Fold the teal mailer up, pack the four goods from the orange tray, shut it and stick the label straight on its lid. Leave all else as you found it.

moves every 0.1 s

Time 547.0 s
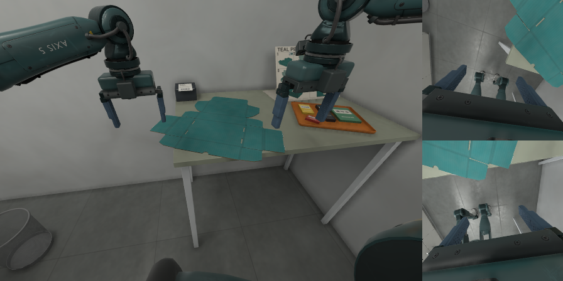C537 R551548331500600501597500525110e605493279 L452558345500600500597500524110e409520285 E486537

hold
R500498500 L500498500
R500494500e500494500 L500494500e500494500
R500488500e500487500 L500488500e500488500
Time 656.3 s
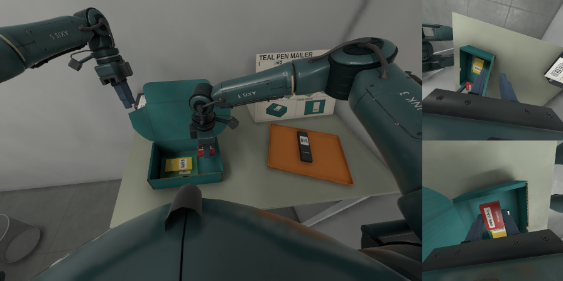C550 R496614335500600500511500401039e564535320 L434582357517595473486529595029e409528298 E493550

hold
hold
hold
hold
R500518500
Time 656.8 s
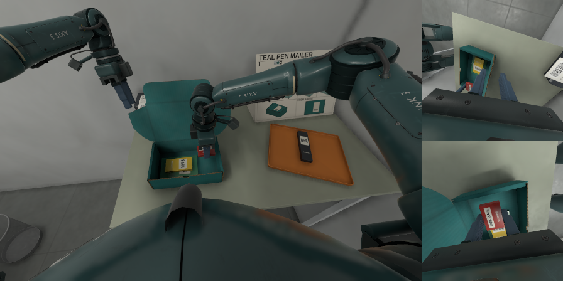C550 R496615335500600501511501401039e565534320 L434582357517595473486529595029e409528298 E493550

R500536500
R500544499
R501541500e490519500
R501529500500500500500e494515499
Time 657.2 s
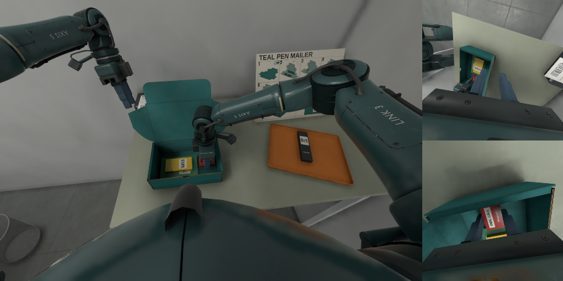C550 R496633335500600500511500401039e561543320 L434582357517595473486529595029e409528298 E493550

R500515500e498509499
R500506500
R500502500500500500510
hold
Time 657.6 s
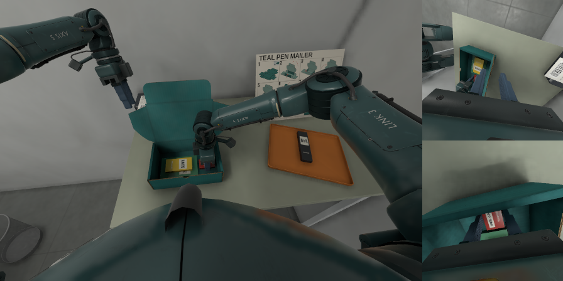C550 R496636335500600500511500401048e561546319 L434583357517595473486529595029e409528298 E493550

hold
hold
R500500500
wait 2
R500476500
R502452500500499500503
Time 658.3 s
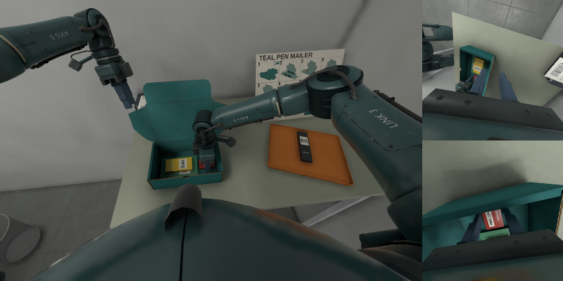C550 R496632334500600500511500401049e561544319 L434583357517595473486529595029e409528298 E493550

R510445502500497500500
R522454504500494500500
R539471507500490500500
R552488509499486500500
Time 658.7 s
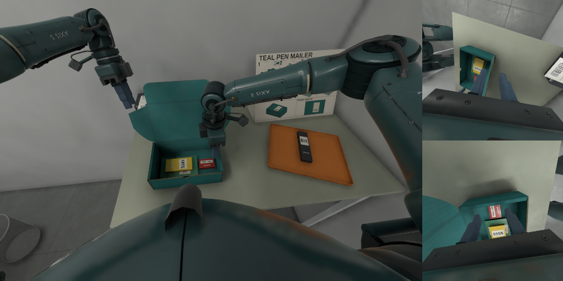C550 R505613336500600501520501402052e574533318 L434583357517595473486529595029e409528298 E493550

R557497510499484500500e546493485
R557499510499484500500
R557499510500483499500
R557501511500482499500
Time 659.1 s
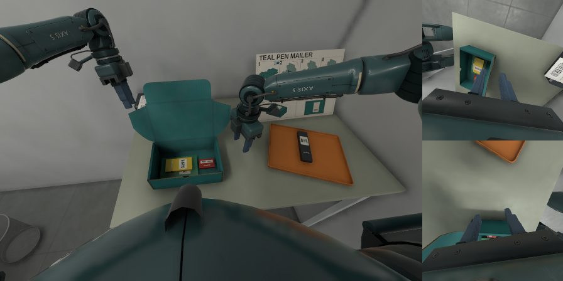C550 R530612340500600500543500410052e594531310 L434583357517595473486529595029e409528298 E493550

R557503512500480500500
R557505513500479500500
R557506513499478500500
R557507513499477500500e523501479
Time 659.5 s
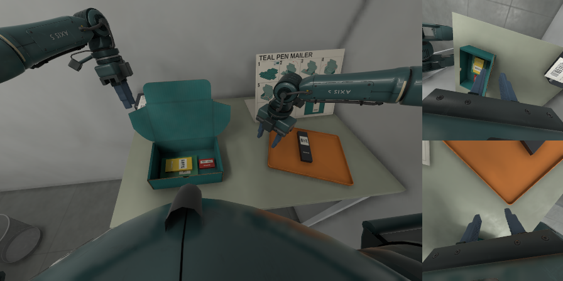C550 R555613346500600500568500427052e608533300 L434583357517595473486529595029e409528298 E493550

R556509512500478500500
R555510513501479500500
R555514513500479500500
R553517513500479500500
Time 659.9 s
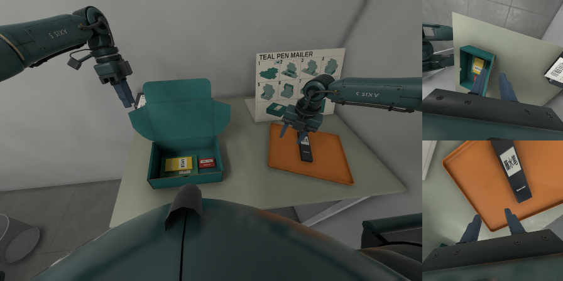C550 R579617351499600500588501452052e616535292 L434582357517595473486529595029e409527298 E493550

R548517511500481499500
R541514510500484499500
R528509507500488500500
R518506504500493500500
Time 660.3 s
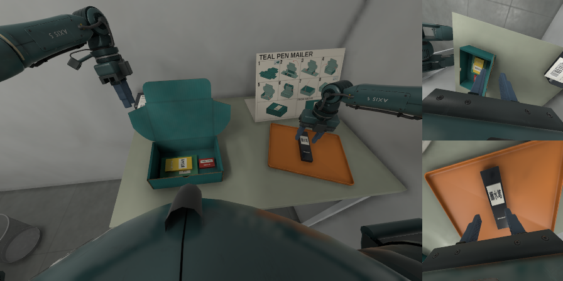C550 R597623355500600499596500474052e618538290 L434582357517595473486529595029e409527298 E493550

R508503502501497500500
R503501501e500497500
R500500500500499500500
hold
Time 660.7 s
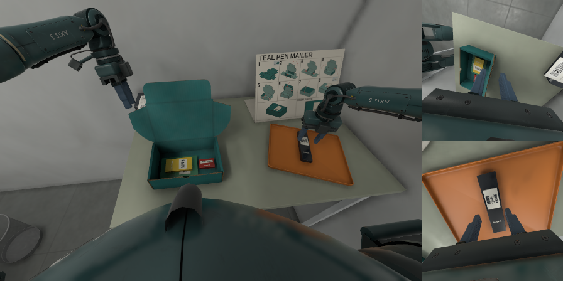C550 R599625356500600500597500477052e618539290 L434583357517595473486529595029e409528298 E493550

hold
hold
hold
R503509502
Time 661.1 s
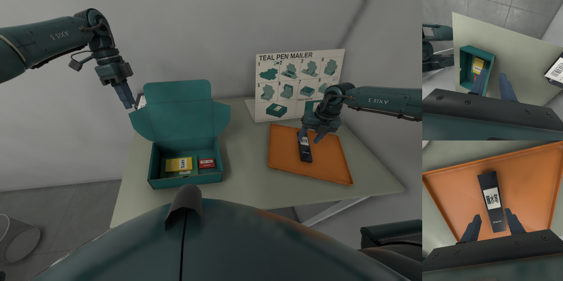C550 R599625356500600500597500477052e618539290 L434583357517595473486529595029e409528298 E493550

R506518503
R504522502
R501521501
R500515500
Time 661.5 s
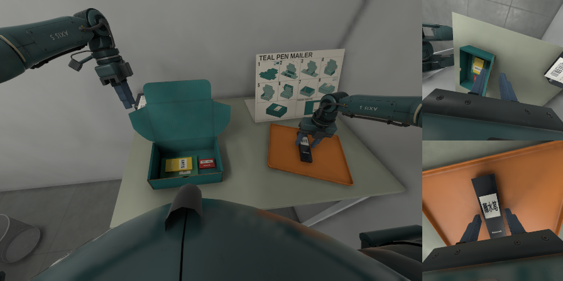C550 R601634356500600500597500477052e615542293 L434583357517595473486529595029e409528298 E493550

R500508500
R500503500
hold
hold
R500500500500501500497
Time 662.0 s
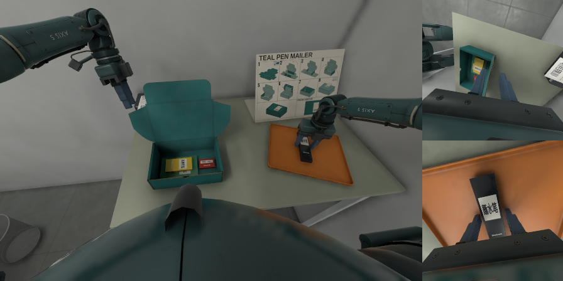C550 R601636356500600500597500477052e615543293 L434583357517595473486529595029e409528298 E493550

hold
R500500500500500500497
hold
R500500500500500500497
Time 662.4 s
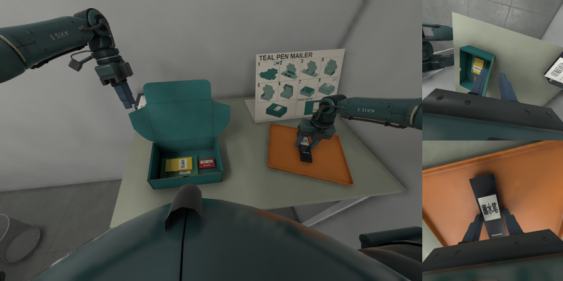C550 R601636356500600500597500476046e615544293 L434583357517595473486529595029e409528298 E493550

hold
R500500500500500500497
hold
R500500500500500500497
hold
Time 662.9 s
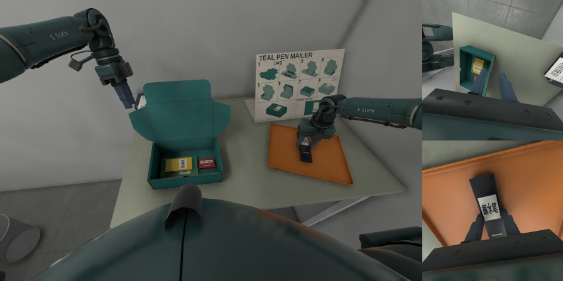C550 R601636356500600500597500476039e615544293 L434583357517595473486529595029e409528298 E493550

R500500500500500500497
hold
R500500500500500500497
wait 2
R496487499500501500500
R490474498500504500500
R472469494500510499500
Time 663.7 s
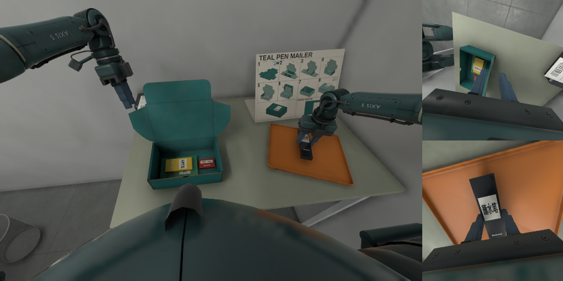C550 R597629356500600500596500472039e616541292 L434583357517595473486529595029e409528298 E493550

R455472489500517499500
R447474488500520500500e496485505 Le500500500
R446475488500521500500
R445479487500522500500
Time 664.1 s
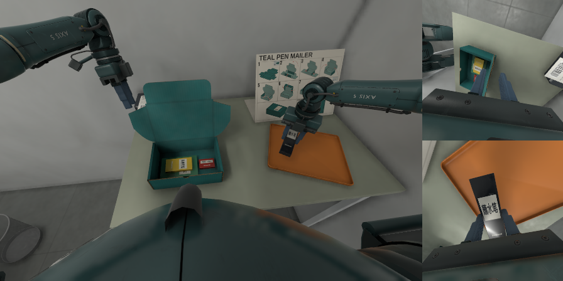C550 R574618350500600500584500445039e615535293 L434583357517595473486529595029e409528298 E493550

R444484486500523500500
R443489486500525500500
R442493487500526500500e476493522
R440494486500527500500e471493524
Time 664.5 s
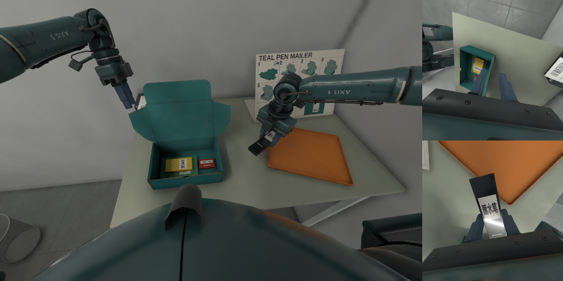C550 R549613345501600500558500419039e607533301 L434583357517595473486529595029e409528298 E493550

R441495487500526500500e467494524
R441497488500522500500e463497524
R441498489500517501500e459498523
R440501489500512501500
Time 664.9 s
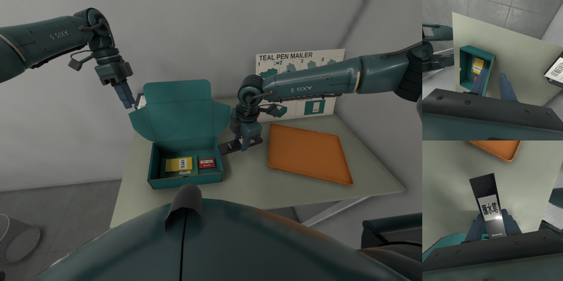C550 R524612339500600500532500405039e591530312 L434583357517595473486529595029e409528298 E493550

R440502490500509500500
R439503491500507500500
R440503492500507500500
R440503491500507501500
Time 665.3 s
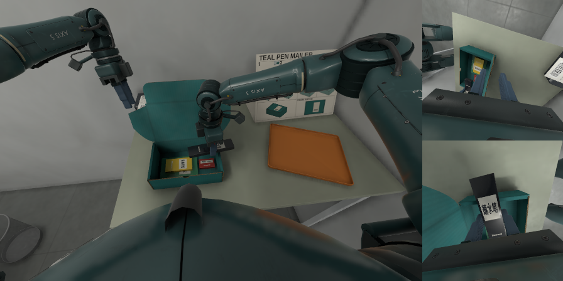C550 R497613336501600500521499402039e568533319 L434583357517595473486529595029e409528298 E493550

R441503491500507501500
R447502492501506501500
R455502493501505500500
R467501496500504500500
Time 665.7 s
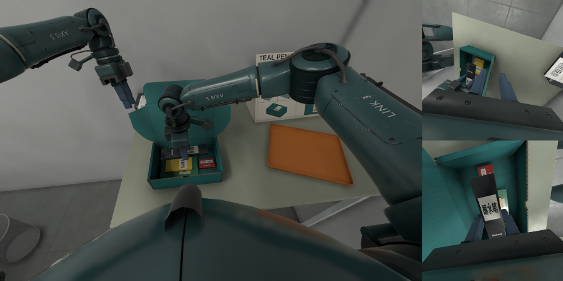C550 R475614332501600500513500401039e547536320 L434583357517595473486529595029e409528298 E493550

R480501497
R492501499
R498500500
hold
hold
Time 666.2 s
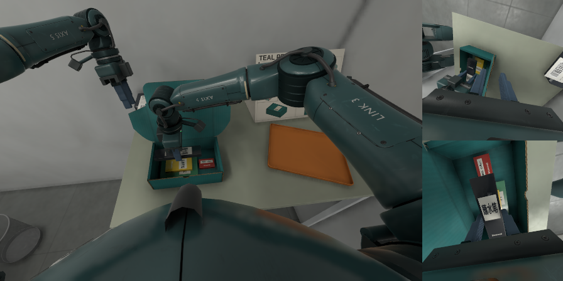C550 R472614332500600499512499401039e542538319 L434583357517595473486529595029e409528298 E493550

R500513501
R500526500e494512499
R500532500e494515498
R500529501
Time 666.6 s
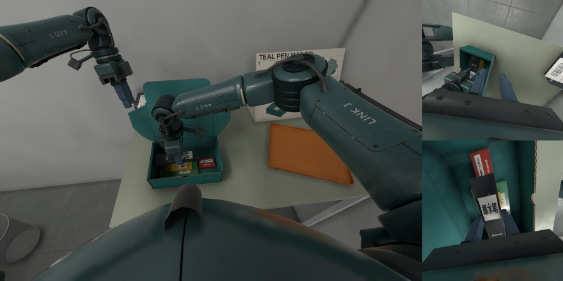C550 R472623332500600499512499401039e540542318 L434582357517595473486529595029e409528298 E493550

R500521500
R500513499
R500506500
R500503500501501500510
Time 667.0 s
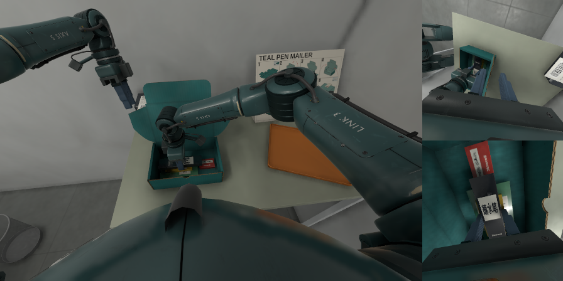C550 R472630332500600499512499401039e539546318 L434583357517595473486529595029e409528298 E493550

hold
hold
hold
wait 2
R500476500
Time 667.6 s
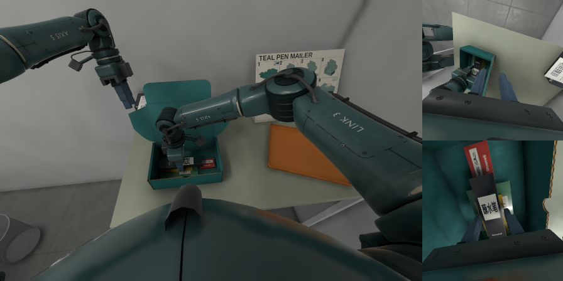C550 R472630332500600500511500401049e539546318 L434583357517595473486529595029e409528298 E493550

R503453501499500500497
R513446501497500501500
R525452500495500502497
R536458502493501502500
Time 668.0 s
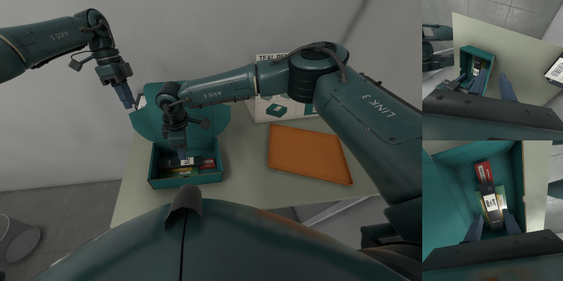C550 R477610332498600497511497401043e549535320 L434583357517595473486529595029e409528298 E493550

R542463502492501502497
R544466501491501503500
R544466502491501503497
R544465502491501503500
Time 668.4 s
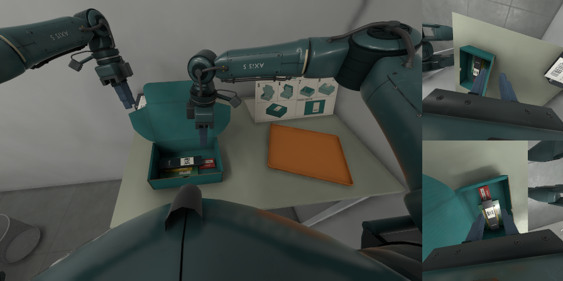C550 R496594333494599485510486401037e569529318 L434583357517595473486529595029e409528298 E493550

R543466505491501502497
R535473519492501502500
R525482535494501501497e504496498
R514492547496500501500e486500504
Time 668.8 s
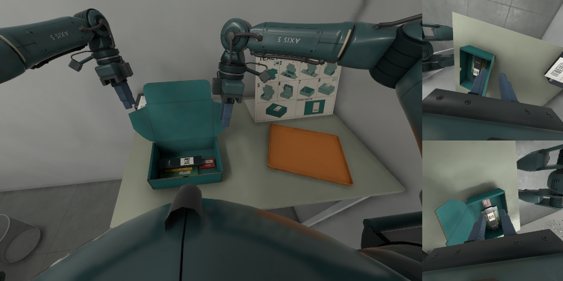C550 R511582341490596474509475404031e580526316 L434583357517595473486529595029e409528298 E493550

R506498553498500500500e471503508
R503502551499500500500
R501502544
R500502531500500500500
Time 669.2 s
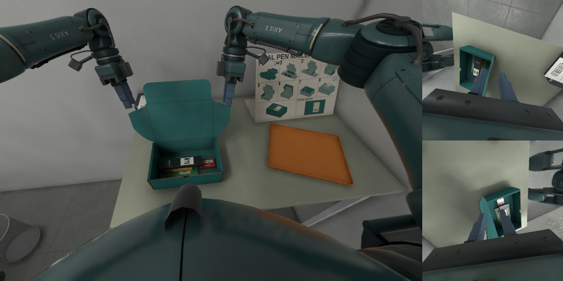C550 R513582362489595472509472404031e566528319 L434583357517595473486529595029e409528298 E493550

R500501519
R500502509
R500501503
hold
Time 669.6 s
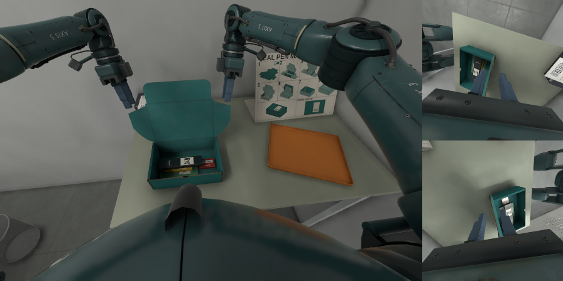C550 R513582367489595472509472404031e560530320 L434583357517595473486529595029e409528298 E493550

hold
hold
R499511496500498497495 L503511496500502503496
R497522492501496493500 L506521492501503507492
R497525491501496493492 L505524492500502507500
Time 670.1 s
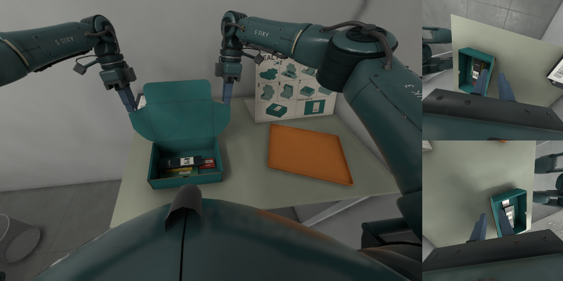C550 R513587365495596472511473404026e560531320 L436587356511596474487528595021e408529298 E493550

R498520493501498495500 L503520494500501505492
R499512496500499498492 L502512496
L500503498500501501495
R500500500500500500496 L500500500
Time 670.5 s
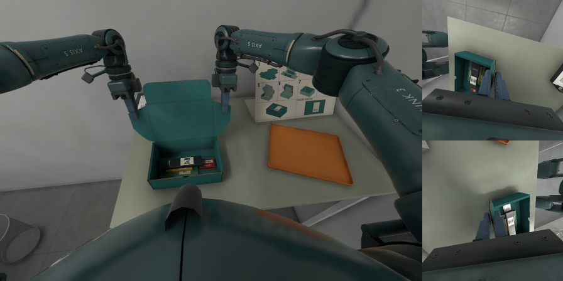C550 R512592363499596472512473405010e559533320 L436593354506596473487527595007e408530298 E493550

L501500500500500500497
R500500500500500500497 L500500500
R500499500 L500500500
L500500500500500500497
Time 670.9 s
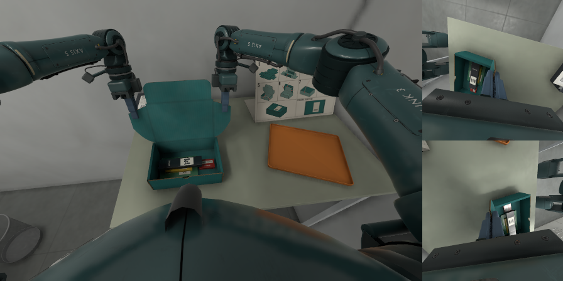C550 R512592363500596472511473405002e559533320 L436592354506596473487527595002e408530298 E493550

R500499500500501500500 L500500500500499500500
R500499496502508498500 L501499496501492502500
R501498492504517496500 L502498492502483505500
R500496485506529493500 L504497486504471508500
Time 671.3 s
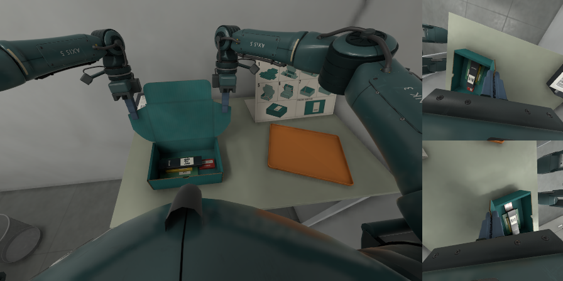C550 R513592362499597475499475403002e563531320 L437592352506597476475525594002e405529296 E493550

R498496479508541491500 L507496481506460510500e477483483
R495497476509547491500 L511497479507453510500e479481482
R492498476510551492500 L513498479507449509500e485481485
R489499479509552494500 L516500482507448507500e491482488
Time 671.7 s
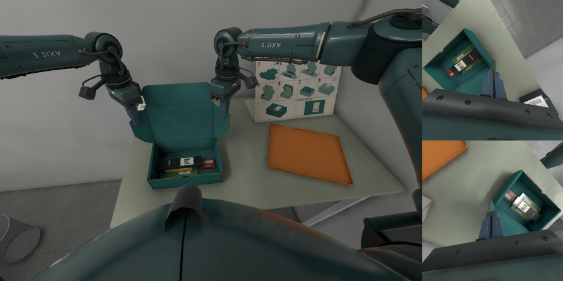C550 R511591352498599489437490423002e573524317 L441591344503599490420509560002e396521289 E493550

R487501482509552495500 L517501485507449505500
R486502485509550497500e495482497 L517502488507451504500
R487503488509546499500 L515503491508455502500
R492505488512533501500 L511505490511468501500
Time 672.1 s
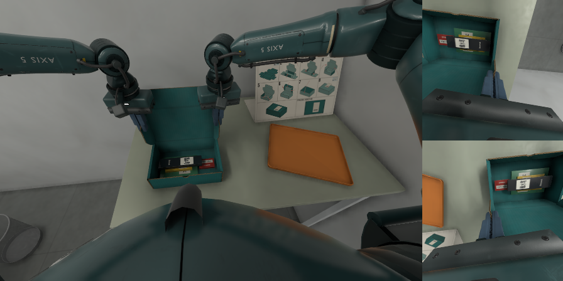C550 R505591345499600503401499483002e572517316 L448592338500600504400500494002e396515286 E493550

R497508486517519502500 L506508487516481501500
R502512482523509502500 L503512481522490502500
R505516479527504502500 L501516478526496503500
R506519479528501502500 L499519478527499503500
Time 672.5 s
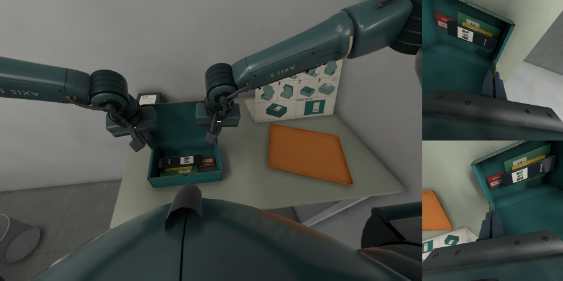C550 R504596338496594535400496499002e573511314 L451596331495593535402503479002e392511282 E493550

R506520482528500502500 L498521481526500504500
R506520486526497500500 L497521484524503505500e497532509
R507518489523494497500 L496519488521506507500e495542508
R505512494516494497500 L495513492514506506500e493535502
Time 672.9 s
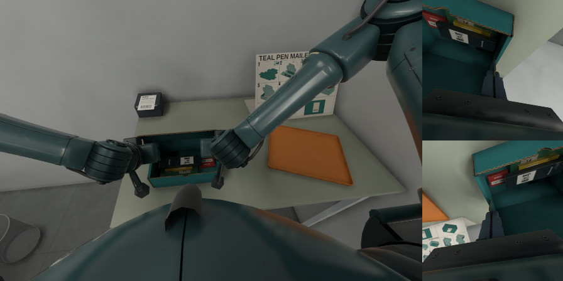C550 R505604330492575566400498491002e563516317 L451604324493574566401502487002e391523285 E493550

R503505498 L496506497506502503500e495519499
hold
hold
R501500501500501500530
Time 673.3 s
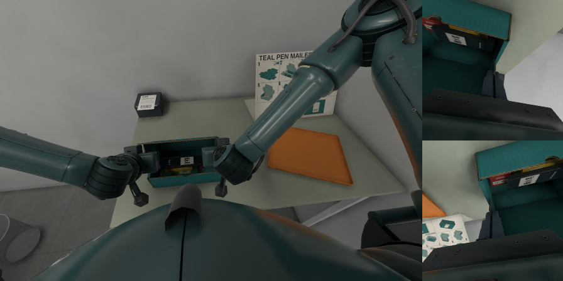C550 R506605329491571570401500488002e561517317 L451606323493571570401500490002e390528285 E493550

R501501496497500499500
R502502490492500498500 L498500501
R505503480485500497500
R513504475480500496500e521488495
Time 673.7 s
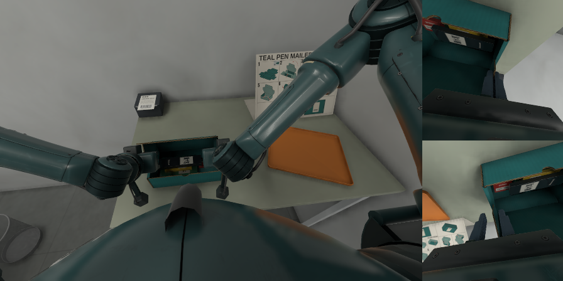C550 R507606325494579561401501488032e563516317 L450606323492571570401500489002e390528285 E493550

R541503485480500497500e551484486
R564500500482499497538e575481473
R552487510483494495500
R525472516484487493500
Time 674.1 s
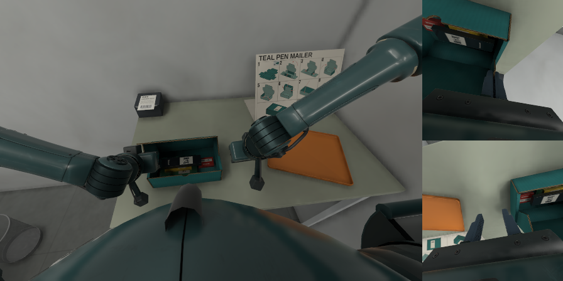C550 R527605323496593537401503484046e586507307 L450606323492571570401500488002e389528285 E493550

R504464522485481493540e518482480
R491463527487475493540e514506495
R484465530488470494540e501515507 L500500500500500500500
R478465532488466494537e483508514
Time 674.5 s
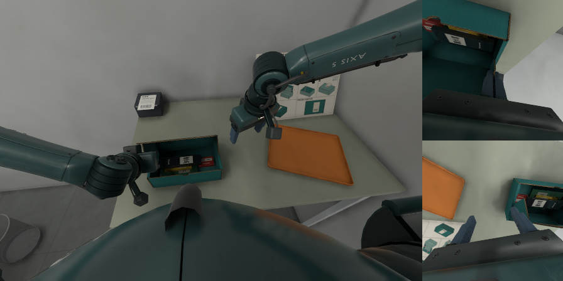C550 R525589334497598517413506450082e592505303 L450605323492571570401499489002e389528285 E493550

R470465532488463494500
R458474522491460495500
R448484512494457496500
R442493503497457498500
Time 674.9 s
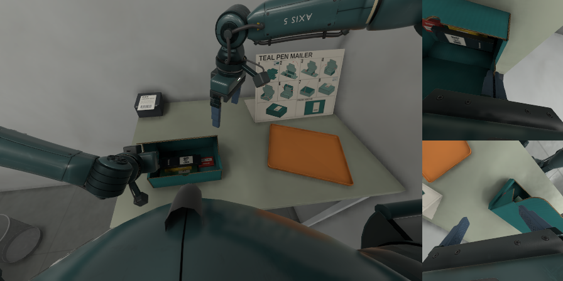C550 R508578344500600502456502410110e575508312 L450606323491571570401499489002e390528285 E493550

R441499497498460499500
R446504492499467500500
R455507490500477500500e460506503
R468506492500485501500
